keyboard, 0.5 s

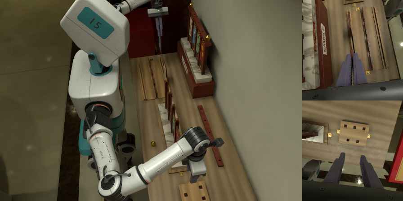R 105 934 417, 0 100 0, 15 0 -99, 40. L 6 993 1435, 7 90 -43, -99 0 -15, 5. Base. Camera 2029, -4 76 65, 100 6 0

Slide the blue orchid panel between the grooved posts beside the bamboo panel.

L> d5 r81 s61 x5
